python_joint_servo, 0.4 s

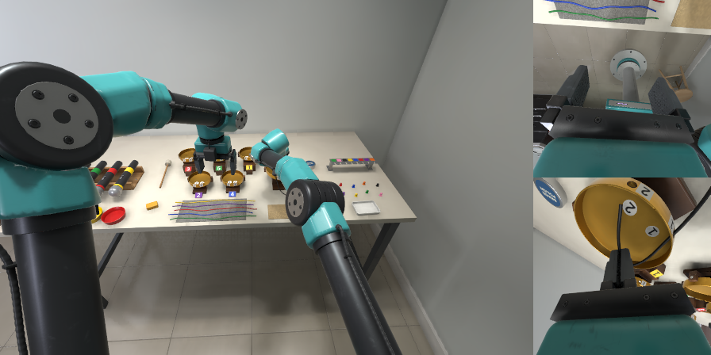R joints -21 78 38 -43 49 -15, 915 20 908, 50 -7 -86, -70 55 -45, 3. L joints -14 29 94 -22 64 25, 627 210 1082, 0 0 -100, 0 -100 0, 94. Camera 56 7 1513, 78 6 -63, 8 -100 0
right.servo_j([-0.364, 1.359, 0.669, -0.752, 0.861, -0.265])
right.gripper.move(0.003)
left.servo_j([-0.252, 0.505, 1.637, -0.378, 1.119, 0.439])
left.gripper.move(0.094)

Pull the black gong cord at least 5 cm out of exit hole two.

right.servo_j([-0.364, 1.281, 0.858, -0.825, 0.783, -0.158])
right.gripper.move(0.000)
